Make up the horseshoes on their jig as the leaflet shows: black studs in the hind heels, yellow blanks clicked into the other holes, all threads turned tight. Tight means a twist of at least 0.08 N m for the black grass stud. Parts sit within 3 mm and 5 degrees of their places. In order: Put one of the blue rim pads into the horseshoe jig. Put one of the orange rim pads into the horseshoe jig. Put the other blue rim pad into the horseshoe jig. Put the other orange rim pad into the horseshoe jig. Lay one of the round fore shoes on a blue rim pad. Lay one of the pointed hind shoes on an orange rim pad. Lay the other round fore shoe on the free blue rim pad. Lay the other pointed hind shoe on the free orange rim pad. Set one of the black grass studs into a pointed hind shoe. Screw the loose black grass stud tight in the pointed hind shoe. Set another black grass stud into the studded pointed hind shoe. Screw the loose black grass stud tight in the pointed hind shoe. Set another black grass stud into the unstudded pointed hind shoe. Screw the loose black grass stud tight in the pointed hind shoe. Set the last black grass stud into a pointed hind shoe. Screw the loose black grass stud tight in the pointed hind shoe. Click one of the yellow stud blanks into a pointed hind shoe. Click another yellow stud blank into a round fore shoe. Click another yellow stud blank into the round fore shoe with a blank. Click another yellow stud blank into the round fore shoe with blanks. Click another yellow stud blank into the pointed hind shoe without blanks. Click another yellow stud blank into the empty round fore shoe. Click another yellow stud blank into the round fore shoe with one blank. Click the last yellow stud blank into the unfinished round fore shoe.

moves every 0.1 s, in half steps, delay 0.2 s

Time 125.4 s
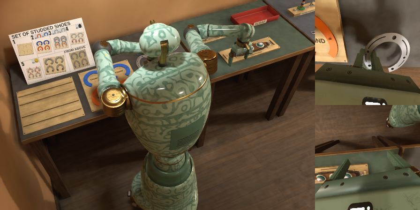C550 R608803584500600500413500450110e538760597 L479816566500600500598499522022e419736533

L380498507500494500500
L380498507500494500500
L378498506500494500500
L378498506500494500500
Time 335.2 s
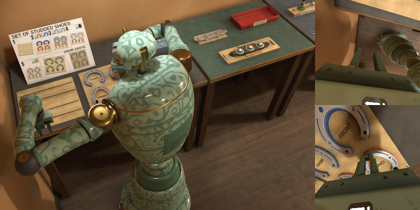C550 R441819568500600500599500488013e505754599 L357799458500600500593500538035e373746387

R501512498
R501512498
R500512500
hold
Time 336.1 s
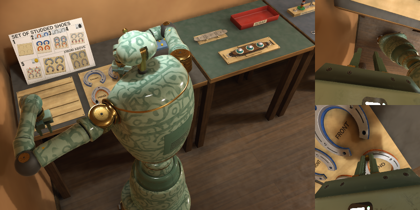C550 R441822568500600500599500488013e506756599 L357799458500600500593500538035e373746387

R500524503
hold
hold
R500518503
R500512503
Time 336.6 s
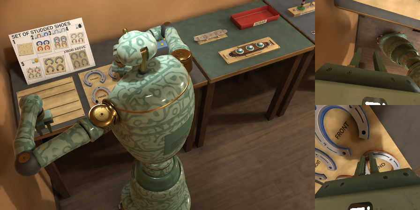C550 R441822568500600500599500488013e506757599 L357799458500600501593500538035e373746387

R500508503
R500506503
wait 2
R499506502500500500513
hold
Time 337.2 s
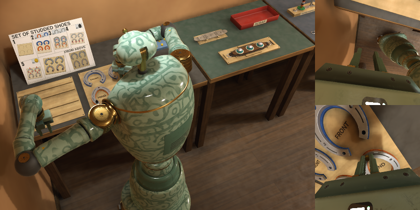C550 R441822568500600500599500488013e506757599 L357799458500600500593500538035e373746387

hold
R502504501
R502500501
R503490500
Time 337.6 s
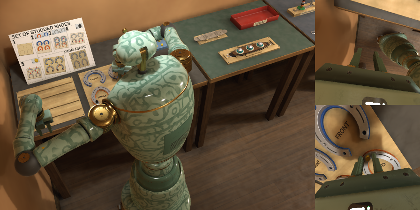C550 R441823568500600500599500488026e505757599 L357799458500600500593500538035e373746387

R507472508
R514452518
R528454539
R545470566
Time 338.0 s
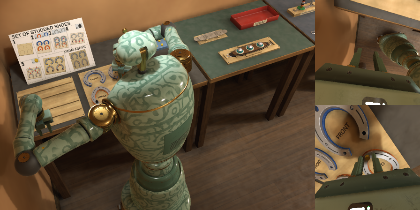C550 R442819569500600500599500488026e508753600 L357799458500600500593500538035e373746387

R558486589
R567496598
R569500602e585482494
R570500603
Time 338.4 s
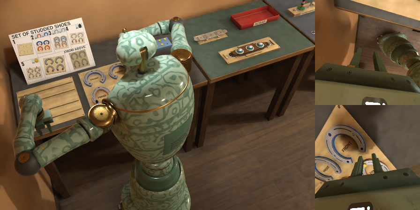C550 R452813585500600500599500488026e524749601 L357799458500600500593500538035e373746387

R570500603
R569500602
R569500602
R569500602
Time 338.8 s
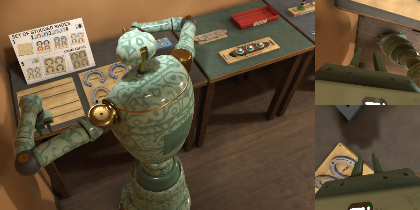C550 R466813607500600499599500488026e539747598 L357799458500600500593500538035e373746387

R570500603
R570500603
R569500602
R569500602
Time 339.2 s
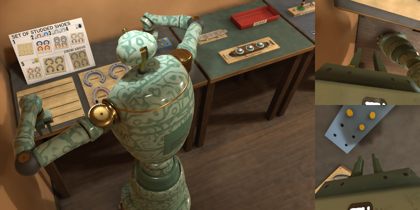C550 R481813630500600499599500488026e545747597 L357799458500600500593500538035e373746387

R567500601
R564500598
R556508585
R542522564
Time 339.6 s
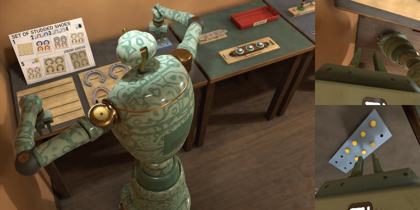C550 R496813652499600499599500488026e541748598 L357799458500600500593500538035e373746387

R524528541
R508526519
R501518506
R499510502
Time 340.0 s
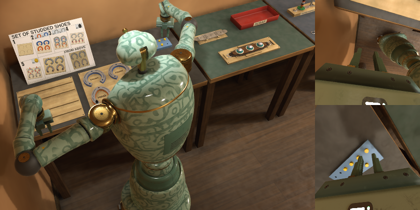C550 R504818665500600499599500488026e533751600 L357799458500600500593500538035e373746387

hold
R498502499
hold
hold
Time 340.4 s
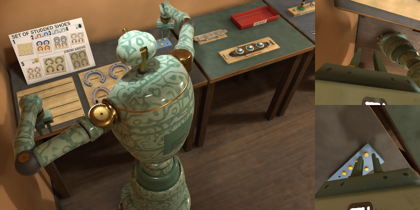C550 R504820665500600500599500488026e532751600 L357799458500600500593500538035e373746387

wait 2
R499504502
R498510503500502500500
R496518502
R499524502
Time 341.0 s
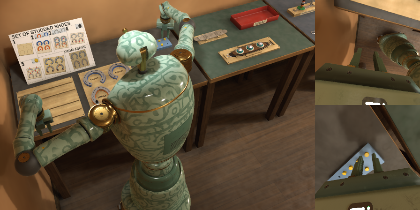C550 R504821665500600500599500488026e531752600 L357799458500600500593500538035e373746387

R501520498
R501512498
hold
hold
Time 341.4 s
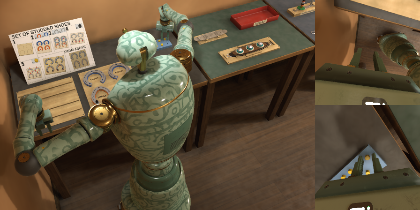C550 R503825665500600500599500487026e530754600 L357799458500600500593500538035e373746387

hold
R500500500500500500474
hold
hold
hold
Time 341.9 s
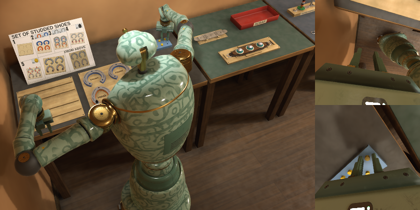C550 R503825665500600500599500487014e529754600 L357799458500600500593500538035e373746387

R501494498
R501486498
R496470492
R486448482
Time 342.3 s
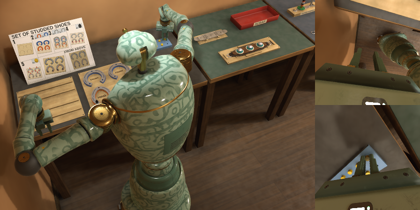C550 R503824665500600500599500487013e530754600 L357799458500600500593500538035e373746387

R473444462
R454458438e542470491
R440476417
R431490405
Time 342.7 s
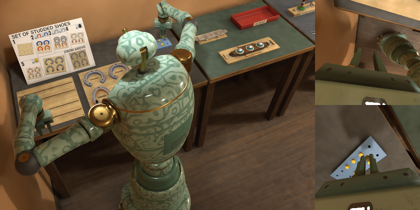C550 R497814657500600501599500487013e538748598 L357799458500600500593500538035e373746387

R427498400
R425500401
R426500402
R427500400
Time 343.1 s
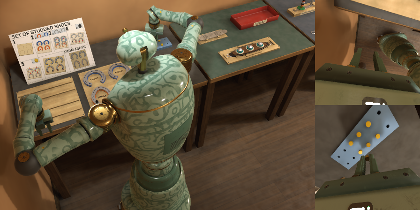C550 R482813636500600501599500487013e542747597 L357799458500600500593500538035e373745387

R426502399
R425502401e459500512
R425500401e450498513
R426500402
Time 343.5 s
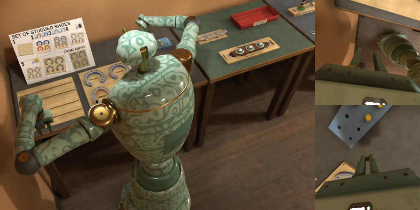C550 R465813612500600501599500487013e536747599 L357799458500600500593500538035e373746387

R426500402
R429500404
R440504417
R454512438
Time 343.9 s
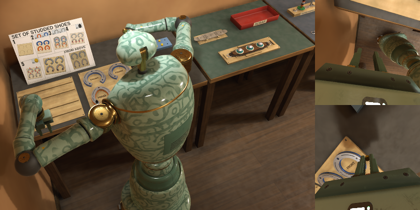C550 R450813591500600500599500487013e522748601 L357799458500600500593500538035e373746387

R472518461
R487518480
R496514495
R500510500
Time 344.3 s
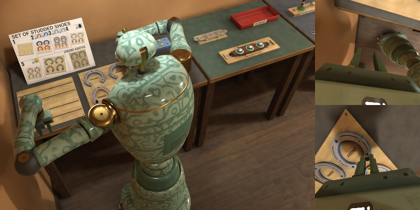C550 R444817584500600500599500487013e514751601 L357799458500600500593500538035e373746387

R502506501
R502504501
hold
hold
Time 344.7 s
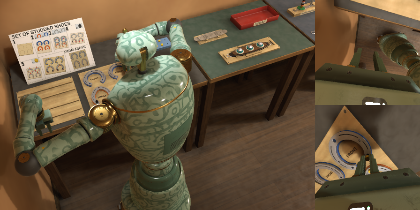C550 R444818584500600500599500487013e514752601 L357799458500600500593500538035e373746387

R501500498
hold
R500500500
hold
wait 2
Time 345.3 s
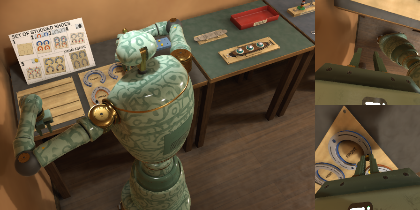C550 R444818584500600500599500487013e514752601 L357799458500600500593500538035e373746387

R501502498
R502506497
R502508497
R501508498
R500510500
R500512500
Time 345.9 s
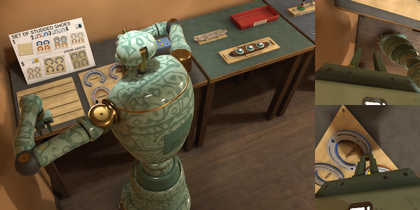C550 R445820584500600500599500487013e514753600 L357799458500600500593500538035e373746387

R501512498
R501510498
R500506500
hold
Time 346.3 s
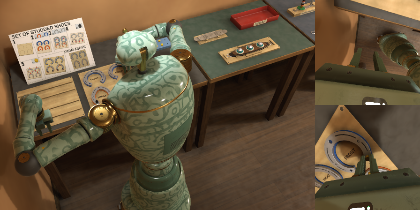C550 R445822584500600500599500487013e514754600 L357799458500600500593500538035e373746387

hold
R500510500
R500516500
R500522500
R500524500
